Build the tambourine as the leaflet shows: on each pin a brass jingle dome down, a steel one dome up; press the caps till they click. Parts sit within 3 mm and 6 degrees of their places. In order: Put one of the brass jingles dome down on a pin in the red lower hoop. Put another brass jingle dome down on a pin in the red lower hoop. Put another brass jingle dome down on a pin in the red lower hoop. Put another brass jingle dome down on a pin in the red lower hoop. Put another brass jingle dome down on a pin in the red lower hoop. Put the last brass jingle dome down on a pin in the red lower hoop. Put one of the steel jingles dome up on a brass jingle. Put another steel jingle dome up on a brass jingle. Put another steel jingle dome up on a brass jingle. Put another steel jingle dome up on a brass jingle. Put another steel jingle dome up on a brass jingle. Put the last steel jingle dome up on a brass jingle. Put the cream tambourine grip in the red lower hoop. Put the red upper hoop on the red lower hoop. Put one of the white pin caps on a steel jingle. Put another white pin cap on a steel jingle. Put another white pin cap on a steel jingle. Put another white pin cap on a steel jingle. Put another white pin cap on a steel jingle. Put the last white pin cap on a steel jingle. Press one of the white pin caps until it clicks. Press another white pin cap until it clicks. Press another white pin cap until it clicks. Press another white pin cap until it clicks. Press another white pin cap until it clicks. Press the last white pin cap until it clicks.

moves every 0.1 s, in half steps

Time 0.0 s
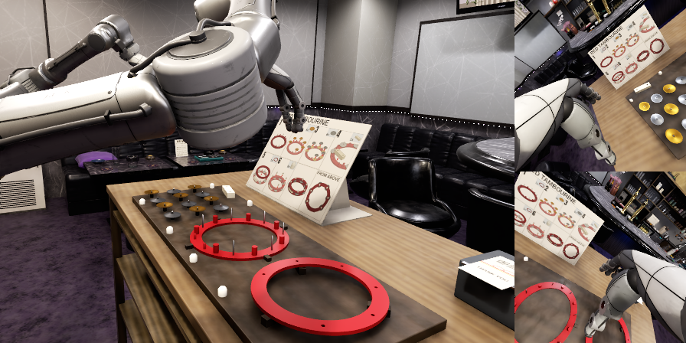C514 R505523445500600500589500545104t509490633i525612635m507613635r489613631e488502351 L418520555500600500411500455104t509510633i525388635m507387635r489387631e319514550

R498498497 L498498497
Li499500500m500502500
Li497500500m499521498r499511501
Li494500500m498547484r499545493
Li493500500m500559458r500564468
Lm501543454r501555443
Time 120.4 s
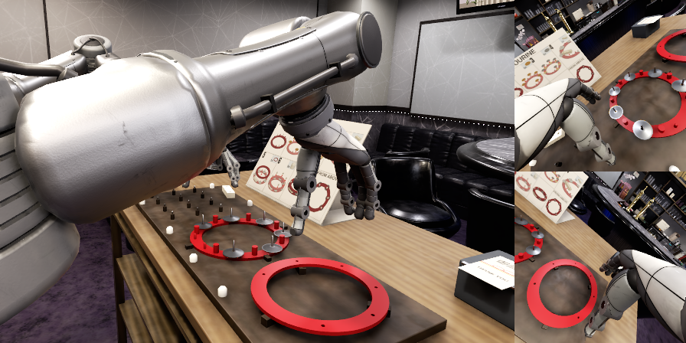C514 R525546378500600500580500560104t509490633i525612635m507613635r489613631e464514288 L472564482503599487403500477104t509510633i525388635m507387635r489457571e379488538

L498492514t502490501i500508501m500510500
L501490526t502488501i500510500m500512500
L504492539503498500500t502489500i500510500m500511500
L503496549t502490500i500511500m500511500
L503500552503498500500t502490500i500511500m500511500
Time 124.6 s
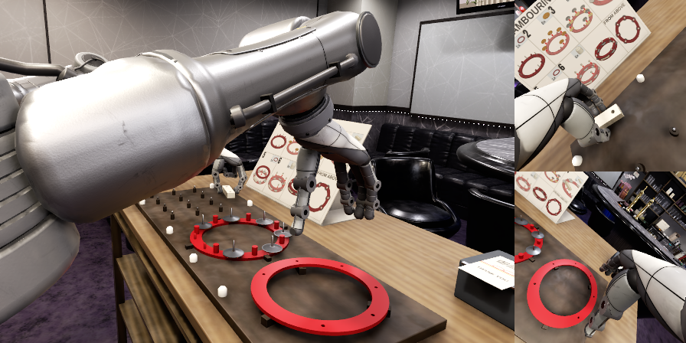C514 R525546378500600500580500560104t509490633i525612635m507613635r489613631e464514288 L479585539500600500404500472035t514475634i526424635m507424635r489457571e372500545

Lt501496500i500505500
Lt501496500i500505500m500505500
Li500505500m500505500
Lt500497500i500505500
Lt501497500i500506500m500505500
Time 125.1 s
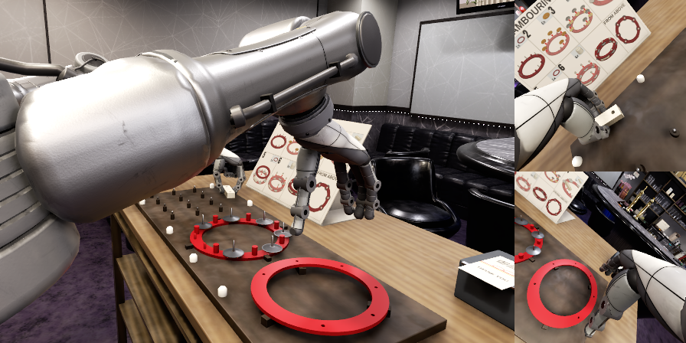C514 R525546378500600500580500560104t509490633i525612635m507613635r489613631e464514288 L479585539500600500404500472022t515470634i526432636m507431635r489457571e372500545

Lt500499500i499502500m500501500
Lt500493498i499503498m500503498r500500499
Lt501487496i498505497m500504497r500500497
Lt501485496i499506498m500505498
Lt501486496i499507498m500506498r500500497
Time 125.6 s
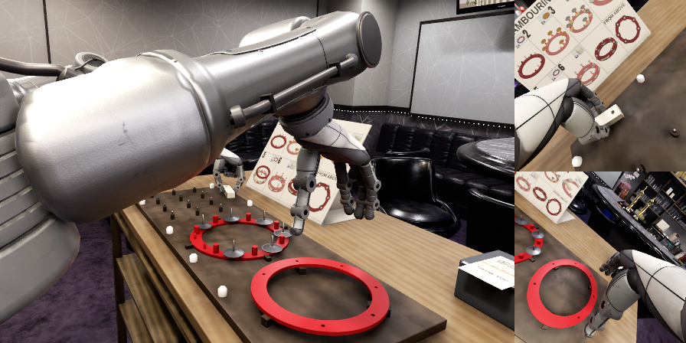C514 R525546378500600500580500560104t509490633i525612635m507613635r489613631e464514288 L479585539500600500404500472020t516468634i525432635m507432635r489456569e372500545

Lt501487497r500500497
L497490500t501488497i499508498r500500497
L497476500t501487497r500500497
L497456492500498500500t501487497r500499497
L496440481t501487496i499507498r500499497e500466490
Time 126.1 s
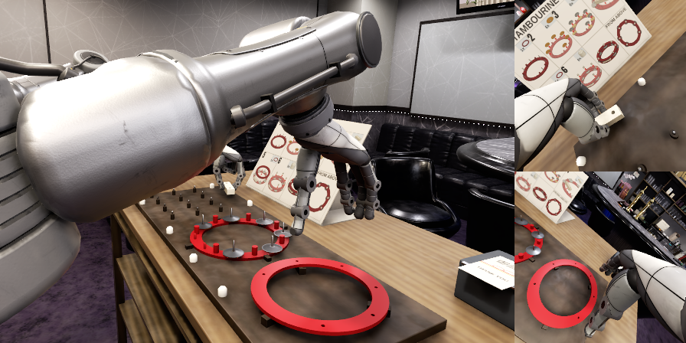C514 R525546378500600500580500560104t509490633i525612635m507613635r489613631e464514288 L479580538500600500404500471020t515468634i526433635m507432635r489456564e371498545

L496442456500496500500t501487496r500499497e503464488
L493452431500496500500t501487496e509470486
L492472410500494500500t501487497r500499498e518482487
L489488399500494500500t501487497e531492485
L488498395501494502500t501487497r500498499e537494483
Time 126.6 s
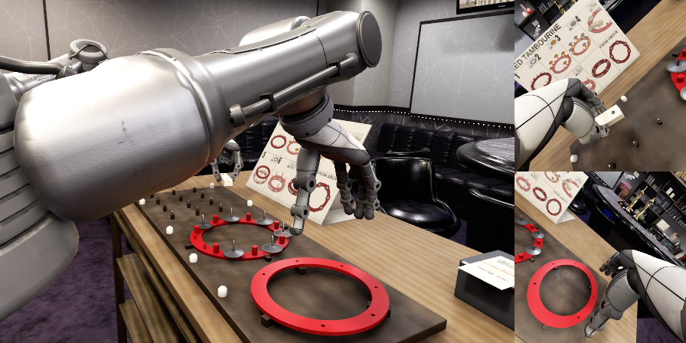C514 R525546378500600500580500560104t509490633i525612635m507613635r489613631e464513288 L478571522501600500405501467019t515468634i526433635m507432635r489455561e373491542

L489498392500492500500t501487496e545496480
L489498392498492501500t501487496e551494475
L489500392498492501500t501487496e558490468
L490500394500492500500t501487496
L489498392500492500500t501487497
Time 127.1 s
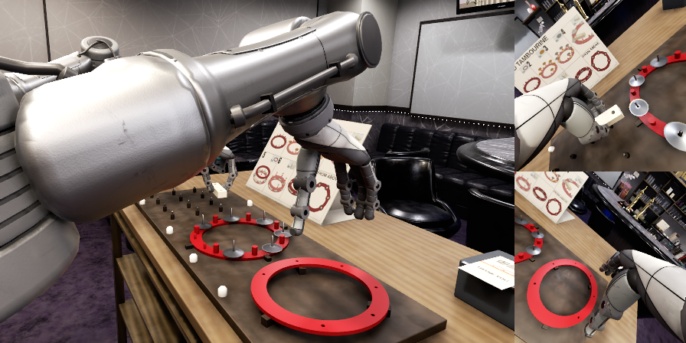C514 R525546378500600500580500560104t509490633i525612635m507613635r489613631e464514288 L475571492501600501408501460019t516468634i526433635m507432635r489453560e386489535

L488498395498494501500t501487497
L488500395498494501500t500487497e567488447
L488500395500492500500t501487496
L489498392500492500500t501487496
L487500393500494500500t501487496
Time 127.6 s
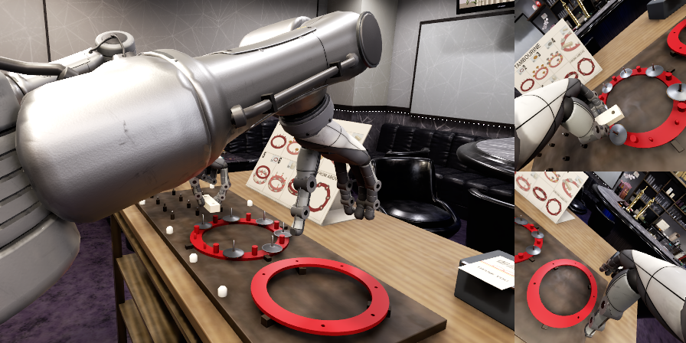C514 R525546377500600500580500560104t509490633i525612635m507613635r489613631e464513288 L473571464501600500411501454019t516468634i526433635m507432635r489453560e403486521

L488504398501494502500t500487496e567494422
L491516408t500487496e562500426
L492528424498496501500t500487497e553514437
L493532453t500487497
L494530482t500487497
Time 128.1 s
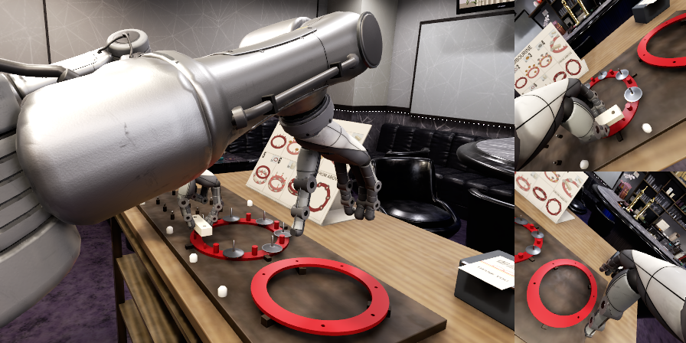C514 R525546377500600500580500560104t509490633i525612635m507613635r489613631e464514288 L471576442500600501413500450020t515468634i526433635m507432635r489453560e417488505

L496516498t500487496
Lt500487496
Lt500487496
Lt500487496
L498500501t500487496
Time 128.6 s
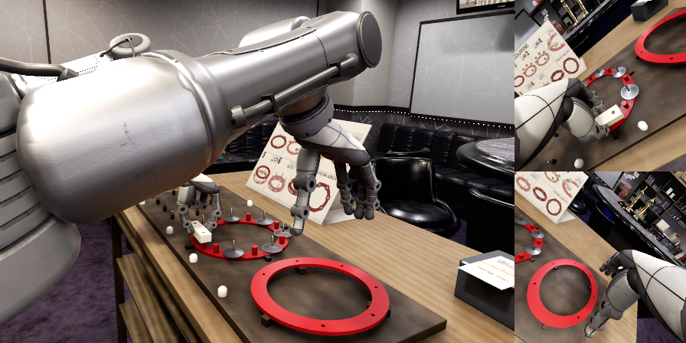C514 R525546377500600500580500560104t509490633i525612635m507613635r489613631e464514288 L471578442500600500413500450019t516468634i526433635m507432635r489453560e418490505

L498500501500496500500t500487496
L498502501500494500500t500487497
L500504500t500487497
L498506501t500487497
L498508501t500487496
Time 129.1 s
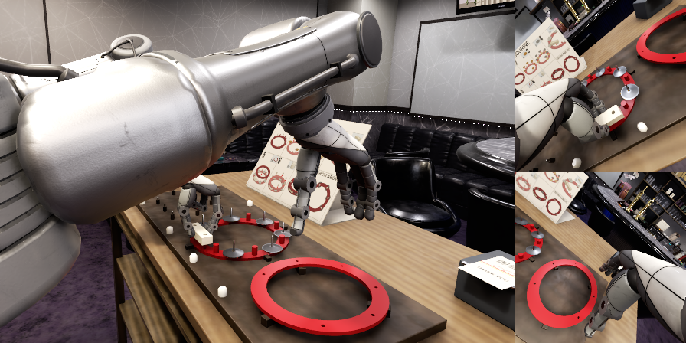C514 R525546377500600500580500560104t509490633i525612635m507613635r489613631e464514288 L471580442499600500415500448019t515468634i526433635m507432635r489453560e419491504

L497508502t500487496
L497510502t500487496
L496510501t500487496
L497510500t500487496
L497508500t500487496
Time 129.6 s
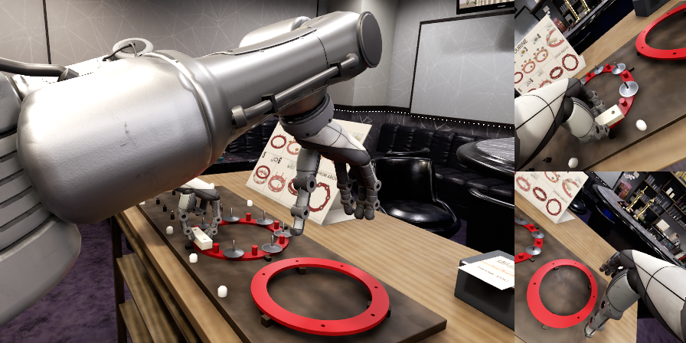C514 R525546378500600500580500560104t509490633i525612635m507613635r489613631e464514288 L471582442499600500415500448019t516468634i526433635m507432635r489453560e420493504

L497504500499500498500t500487497
Lt500487497
Lt500487497
L498500501t500487496
Lt500487496
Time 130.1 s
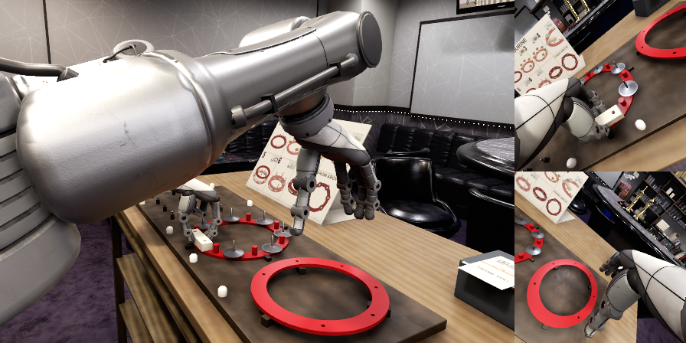C514 R525546378500600500580500560104t509490633i525612635m507613635r489613631e464514288 L471583442500600500415500448019t515468634i526433635m507432635r489453560e420494504

Rr500498500 Lt500487496
Rr499479500 Lt500487496
Ri501500500r499445485 Lt500487496
Rr500437458 Lt500487497
Rr501455444 Lt500487497
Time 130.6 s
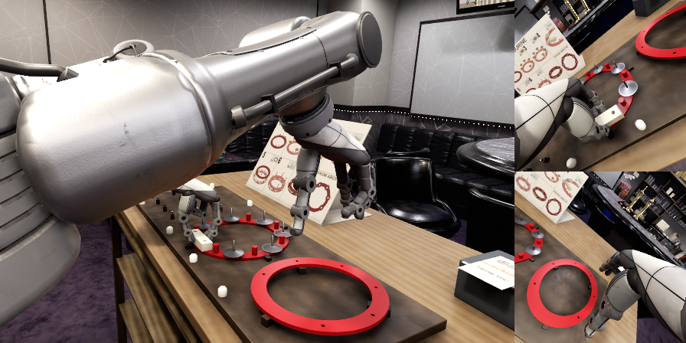C514 R525546378500600500580500560104t509490633i526612635m507613635r488550604e464514288 L471583442500600500415500448020t516468634i526433635m507432635r489453560e420494504

Rr502483456 Lt500487497
Lt500487496
Lt500487496
R497496502t501504501i500498501m500498500r500500498 Lt500490498i499505499m499504499
R492492506500502500500t501507501i500494501m500495500 Lt500497500i500502500m500501500
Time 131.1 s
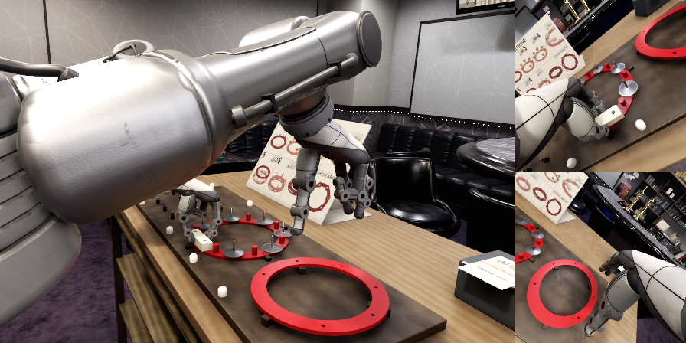C514 R525546378500600500580500560103t509492634i526611635m506612635r489543572e464514288 L471583442500600500415500448020t515468634i526433636m507432635r489453560e420494504

R484490512500506500500t502510500i500491500m500492500 Lt500501500i500499500m500499500
R472492523500510500500t502510500i500492499m500490500
R465494533500514500500t502510500m500489500 L497498500t500501500
R460496536500518500500t502510500i500495499m500489500 L496484501t500502500i500499500m500499500
R460498536500520500500t502511500i500493500m500489500 L497464502t499504500i500497500m500497500
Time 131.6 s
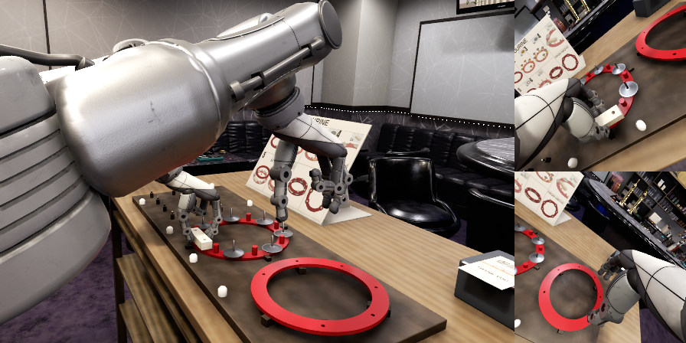C514 R518545384500600500587500550073t512508634i526599635m506596635r489543572e466513291 L471581442500600500415500448024t515471634i526431636m507430635r489453560e420493504

R460498534500522500500t502511500i500490500m500489500 L492442513500502500500t499507500i500492500m500493500r500501503e474454509
R461498535500522500500t502510500i500489500m500489500 L487428529500504500500t499505500r500503506e457446526
R461506535498522501500t501509500i500489500m500489500 L477426554500508500500t500502500r500503507
R465518533498524501500t500502500i500489500m500495500 L469434577500512500500r500502507
R469528529499526498500t500502500i500495500m500495500 L463446593500514500500
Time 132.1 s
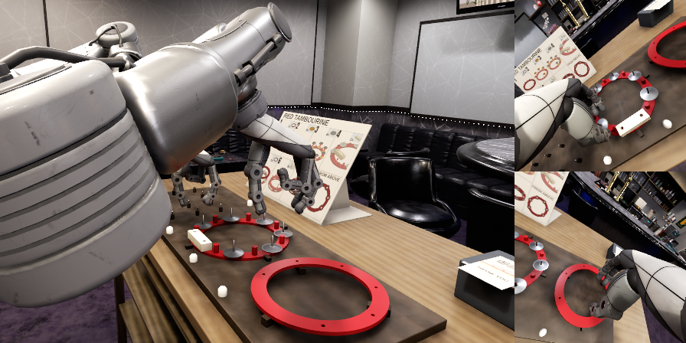C514 R509548393500600501595500530046t514520634i526582635m506581635r489543572e472513299 L466564455500600500411500454036t514475634i526423636m507424635r489457569e406482515

R473534524499526498500t500502500i500495500 L461452597500516500500r500500503e396482582
R477540519500524500500t500507499m500495499r500501499 L460460598501516502500r500500502e392486575
R481544514498524501500t500499500i500499500m500499500r500501500 L461462600501516502500e385496573
R485546511498524501500t500501500i500499500 L459466601500516500500e380504566
R488546511500524500500t500499500 L459468604500516500500
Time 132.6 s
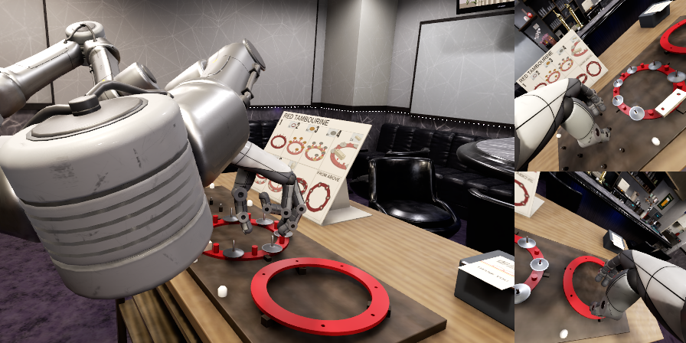C514 R505559397500600501600500508041t514522634i526579635m506578635r489544571e478517307 L457555480500600500405500467036t514475634i526423636m507424635r489457571e377479535

R490548507500524500500 L459470604500516500500
R492548506500522500500r500499500 L459472604500516500500
R494548505497520500500 L458474602500514500500
R495548504499518498500i500501500 L459476601501514502500e396512516
R496546501500516500500 L463478596501514502500e410510508
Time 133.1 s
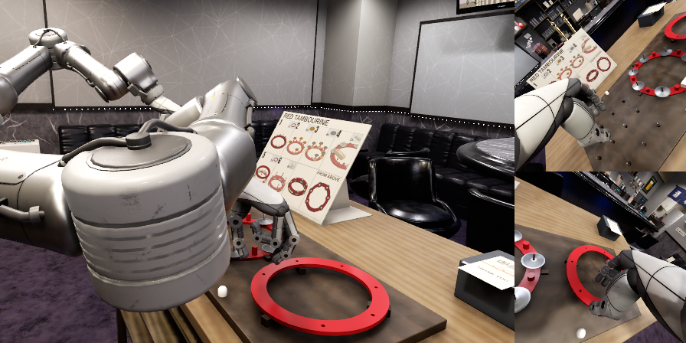C514 R503572398500600500599500489040t514523634i526579635m506579635r489543571e482523313 L446548507500600500402500481036t514475634i526423636m507424635r489457571e345483544

R497542500500514500500 L468480585502514499500e424512503
R499530498500510500500 L472484564502510499500
R499520498 L480490544501508502500
R499508498 L491492521501504502500
R499502498
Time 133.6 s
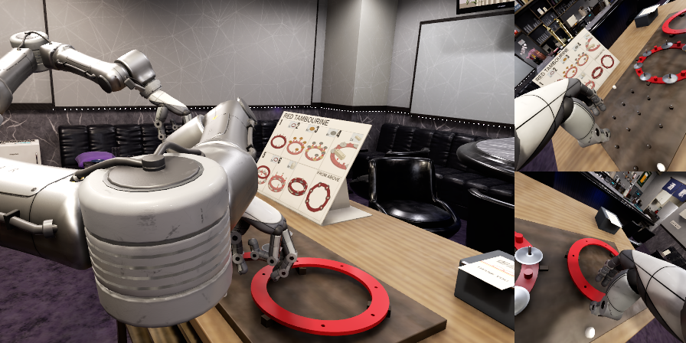C514 R503578399500600500599500483040t514523634i526580635m506579635r489543571e483528315 L441546520500600500401500488036t514475634i526423636m507424635r489457571e331486545

hold
L499498498
hold
hold
R499498498
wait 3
R499512496
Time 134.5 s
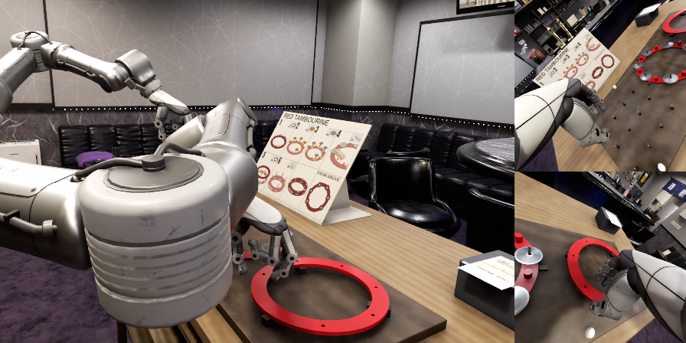C514 R503578398500600500599500484040t514523634i526580635m506579635r489543571e483528315 L441546520500600500401500488036t514475634i526423636m507424635r489457571e331485545

R501526494
R501526494
R499516498
R497508500
hold
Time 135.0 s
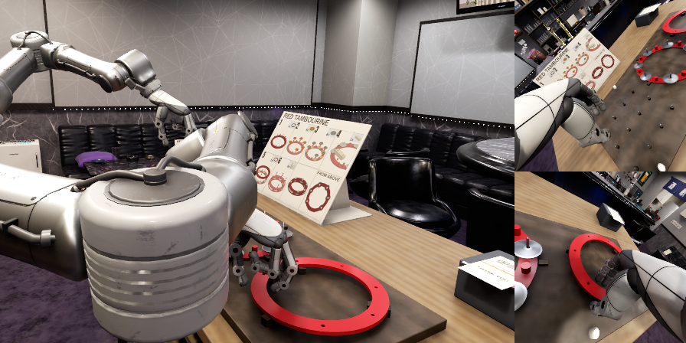C514 R503583398500600500599500484040t514523634i526580635m506579635r489543571e482530315 L442546520500600500401500488036t514475634i526423636m507424635r489457571e331485545

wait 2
Rt500502501i500497500m500497500
Rt501503501i500496500m500495500
R499498498t501504500i500496500
Rt501505500i500496500m500495500
Rt501505500i500496500m500495500
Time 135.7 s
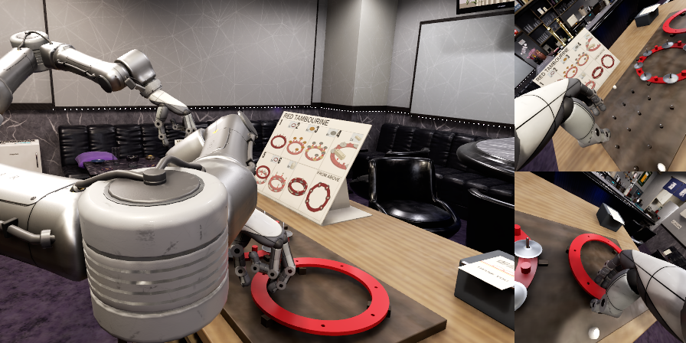C514 R503583398500600500599500484030t515527634i526574635m506573635r489543571e482530315 L442546520500600500401500488036t514475634i526423636m507424635r489457571e331485545

Ri500496500m500495500
Rt501504500i500496500m500495500
Rt500499500i500496500m501500500
Rt500499500i500496500
Ri500498500
Rt501512497i499496499m499494498r500500499
Rt502524493i499492497m499489496r500500497
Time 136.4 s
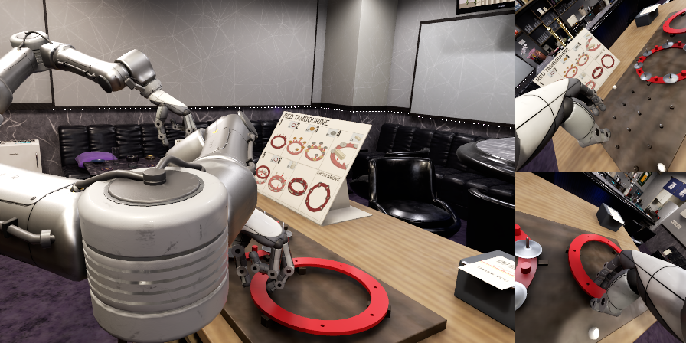C514 R504583398500600500599500484024t515529634i526569636m507569635r489543571e482530315 L442546520500600500401500488036t514475634i526423636m507424635r489457571e331485545

Rt503531489i498488495m499485494
Rt503528490r500500497
Rt503527490i498487496r500500497
Rt502527490r500500497
Rt502527490r500500497
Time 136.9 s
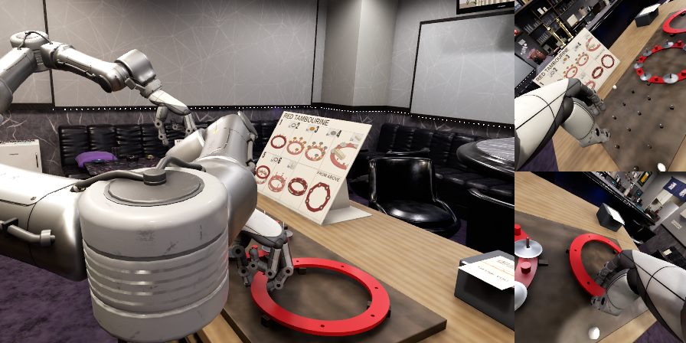C514 R503583398500600500599500484020t516532634i525569635m507568635r489543566e482530315 L442546520500600500401500488036t514475634i526423636m507424635r489457571e331485545

Rt502527490r500501497
Rt502527490r500501497
Rt502527490r500501497
Rt502527490
R499496498t502527490r500501498
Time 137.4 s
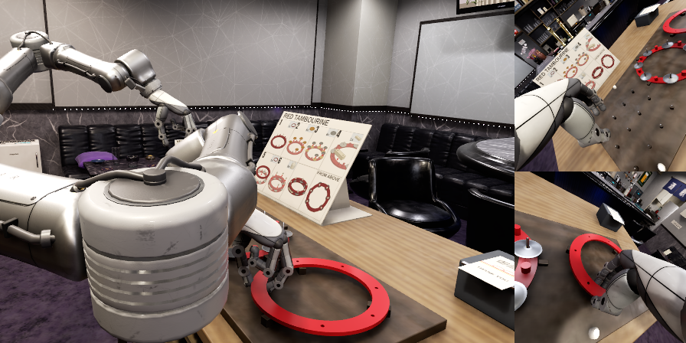C514 R503583398500600500599500484020t516532634i525569635m507568635r489544562e482530315 L442546520500600500401500488036t514475634i526423636m507424635r489457571e331485545

R499488498t502527490
R497476500t502527490r500502499
R495462504t502527490
R489452513t502526491
R475456538499500498500t501526491e519464548 Le506500501
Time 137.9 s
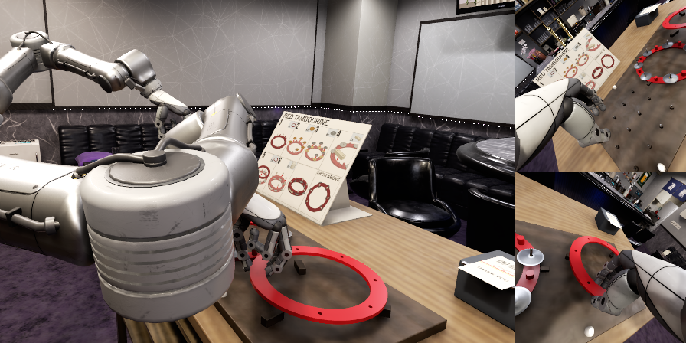C514 R502576400500600501599500483020t516533634i525570635m507569635r489546560e483527316 L442546520500600500401500488036t514475634i526423636m507424635r489457571e331485545

R460468564t501526491e527448582
R448480585499500496500t501526491e529440605
R443490593t501526491e524442618
R440494595t501526491e515438627
R440496595500500497500t501526491m499485493e505434630
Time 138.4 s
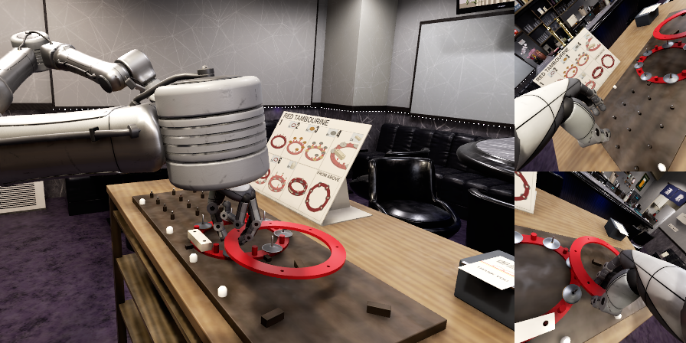C514 R489572422502600500599498483020t516533634i525570635m507569635r489546560e489512342 L442546520500600500401500488036t514475634i526423636m507424635r489457571e331485545

R442496594t501525491e491432635
R442496594499500496500t501525491e481432632
R440496595t501525491e470438633
R441498592500498497500t501525491e467464622
R444500587t501525491e463474610
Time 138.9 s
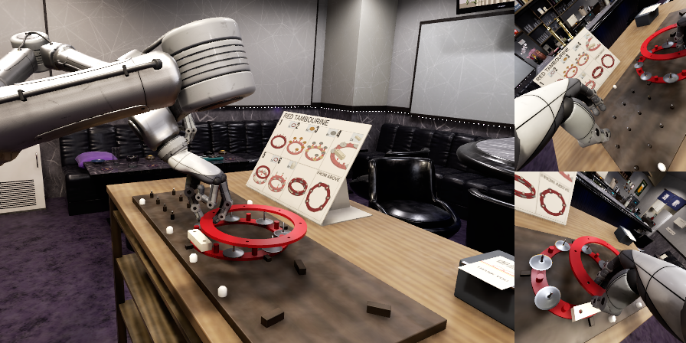C514 R475572445505600499598495483020t516532634i525570635m507569635r489546560e483497376 L441546520500600500401500488036t514475634i526423636m507424635r489457571e331486545

R452504577500500497500t501525491e462480598
R465510555t501525491e471494573
R479514530t500525491
R493510510t500525491
R497502500t500525491
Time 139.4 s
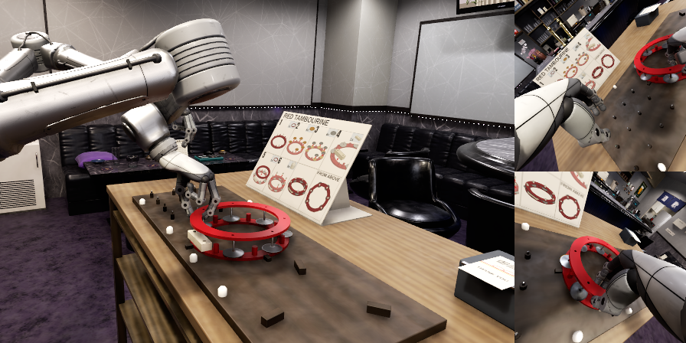C514 R468575458506600499598494483020t516532634i525570635m507569635r489546560e477495392 L441546520500600500401500488036t514475634i526423636m507424635r489457571e331485545

Rt500525491
R498498497502498499500t500525491
R499498498t500525491
Rt500525491
Rt500525491
Rt500525491
Rt500525491
R499498496t500525491
Rt500525491
